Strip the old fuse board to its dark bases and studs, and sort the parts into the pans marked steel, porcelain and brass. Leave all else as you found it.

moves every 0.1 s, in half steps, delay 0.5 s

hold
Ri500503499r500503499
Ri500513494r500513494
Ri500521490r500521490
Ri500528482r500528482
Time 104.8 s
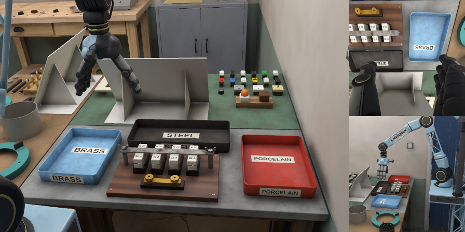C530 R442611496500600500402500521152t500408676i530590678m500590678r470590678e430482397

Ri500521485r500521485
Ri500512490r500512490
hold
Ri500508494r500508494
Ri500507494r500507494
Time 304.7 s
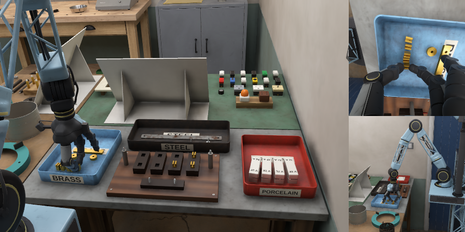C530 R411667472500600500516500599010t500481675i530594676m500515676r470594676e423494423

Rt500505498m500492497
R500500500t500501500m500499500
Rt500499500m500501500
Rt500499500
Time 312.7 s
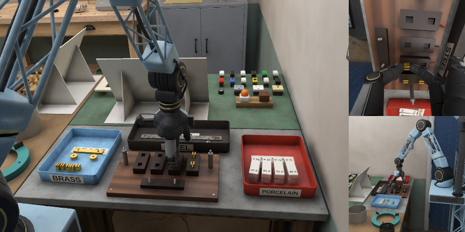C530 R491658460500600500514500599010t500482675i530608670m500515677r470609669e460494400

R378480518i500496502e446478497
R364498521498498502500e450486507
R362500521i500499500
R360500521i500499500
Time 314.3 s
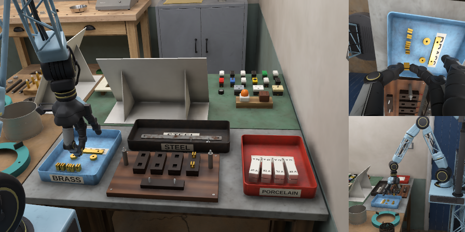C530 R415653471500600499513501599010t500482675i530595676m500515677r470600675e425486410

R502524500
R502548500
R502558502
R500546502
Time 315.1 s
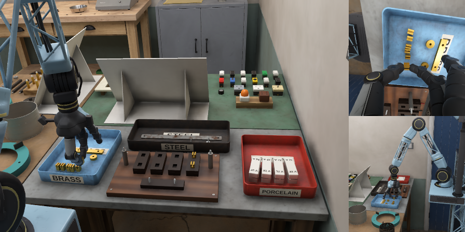C530 R415661471500600499512501599010t500482675i530595676m500515677r470600675e426490415

hold
R500498500t500508497i500499500m500488495
R500496500t500503499i500499500m500496499
Rt500499500i500501500m500501500
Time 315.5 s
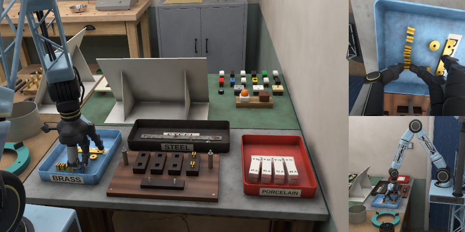C530 R415667471500600500512500599010t500482675i530595676m500515677r470600675e426494422

Ri500501500
Rt500499500
R500496500t500499500m500500499
R502472500t500497500m500502500e509486474
R508442500t500495500m500504500e511470448
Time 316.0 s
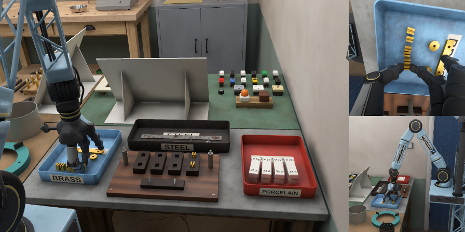C530 R415667471500600500513500599012t500481675i530594676m500517677r470600675e426493422

R530414497e514458420
R558406499i500514492m500504500r500512492
R592426498i500519489m500503501r500518488
R618456500t500499500i500520488r500519487
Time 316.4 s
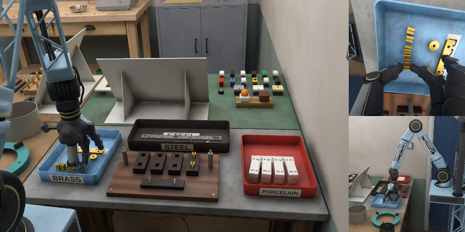C530 R415666471500600500512500599014t500480675i530596676m500518677r470600675e426493422

R632484497i500517488m500502501r500515489
R638496499i500512491r500509493
R638500495r500505495
R636500497500502498500i500504496r500503497
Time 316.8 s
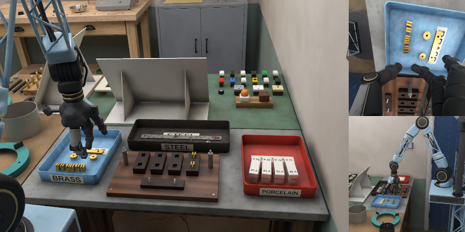C530 R426648471500600501512499599023t500475675i530605671m500522677r470608670e430485404

R636500497t500499500e562518493
R634500497
R636500499
R634502497500502498500
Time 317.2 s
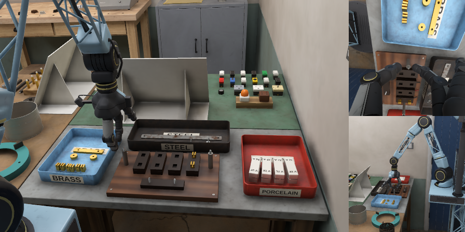C530 R453646471499600500512500599025t500475675i530623658m500524678r470623659e441486400

R632514497
R622530498
R586550498
R546562501
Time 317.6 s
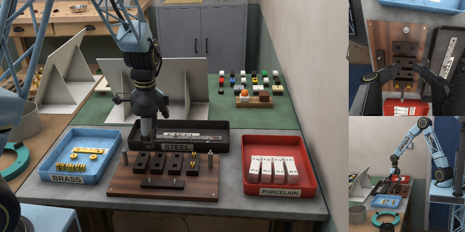C530 R480646471499600500513500599026t500474675i530624657m500524678r470624657e454490399

R516554500
R502536500
R498514500
hold
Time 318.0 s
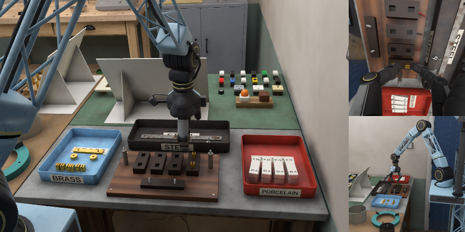C530 R504651470499600500514501599026t500474675i530624657m500524678r470624657e467498401

hold
hold
R498504504t500502500m500497500
R498508508t500506500m500493500
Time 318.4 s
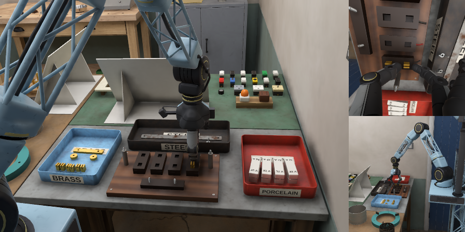C530 R506659470500600500514500599026t500474675i530624657m500524678r470624657e471502404

R500508506t500509500m500490500
Rt500509500m500495500
R500506498t500499500m500499499
R500504494t500502499i500498502m500492497r500498502
R500502494t500502498i500496504m500490495r500494505
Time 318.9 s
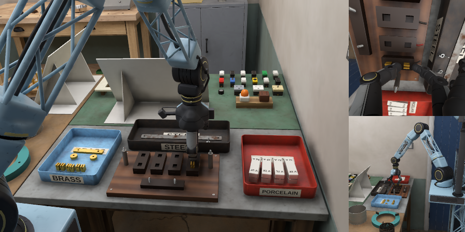C530 R506660471500600500514500599025t500474675i530624657m500523678r470624657e471502405

R500498494t500503499i500495505m500488496r500493506
R498494496t500504498i500492506m500487495r500492506
R498488496i500492506m500486495r500492506
R500482496t500505499i500492506m500486495r500492506
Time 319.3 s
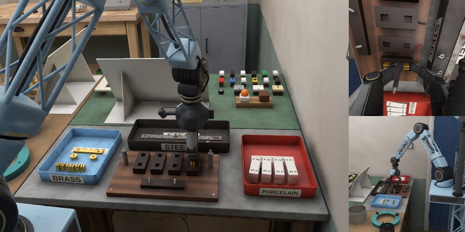C530 R506660471500600500514500599017t500479675i530624657m500519679r470624657e471502405

R500478498t500507498i500492505r500492505
R500470500i500492505m500489496r500492505
R496458500t500509497i500492505m500488496r500492505
R476444500t500510497i500492504m500486495r500492504e473472473
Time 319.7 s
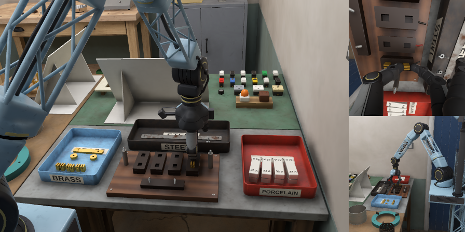C530 R506660471500600500514500599014t500480674i530620661m500518678r470618662e470502405

R446438501t500511496i500492504m500485494r500492504
R408454502t500511496i500492504m500484493r500493504
R380478502500498502500
R368496503498496502500i500495503r500496502
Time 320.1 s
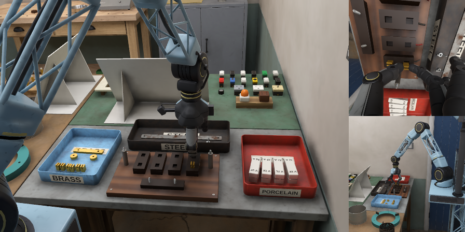C530 R506655470500600500514500599011t500480675i530609668m500514677r470608669e469500403

R368498501
R364500501500496500500
R364500501
R364500501500496502500
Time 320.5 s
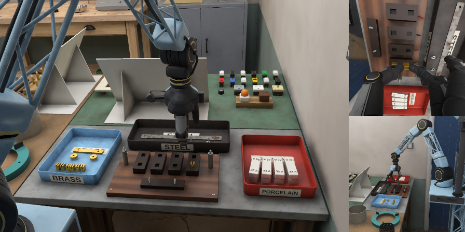C530 R493644470501600500514500599010t500481675i530599674m500514677r470599674e457491397

R366500501
R366500501
R368504501500498502500e458494509
R376520502500496502500
